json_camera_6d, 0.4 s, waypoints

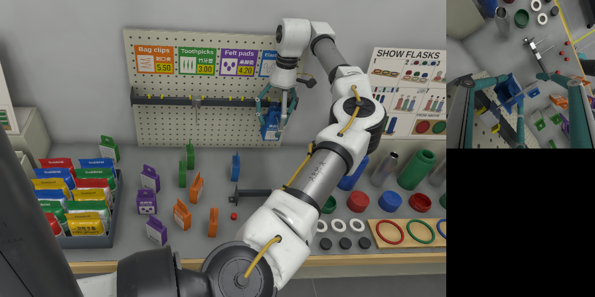R 163 -72 1074, -7 80 60, -83 29 -48, 68, tips 0 -39 200, 40 23 199, -31 17 200. Base. Camera 925, 9 -69 -72
{"arm": {"position": [0.163, -0.072, 1.074], "rotation": [0.554, 0.529, -0.643, -0.829, 0.288, -0.479], "gripper": 0.068, "thumb": [0.000, -0.039, 0.200], "index": [0.040, 0.023, 0.199], "middle": [-0.031, 0.017, 0.200]}, "base": [0.000, 0.000, 0.000]}

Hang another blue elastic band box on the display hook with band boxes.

{"arm": {"position": [0.163, -0.072, 1.074], "rotation": [0.554, 0.529, -0.643, -0.830, 0.288, -0.478], "gripper": 0.078, "thumb": [0.000, -0.047, 0.201], "index": [0.040, 0.023, 0.199], "middle": [-0.038, 0.021, 0.201]}, "base": [0.000, 0.000, 0.000]}
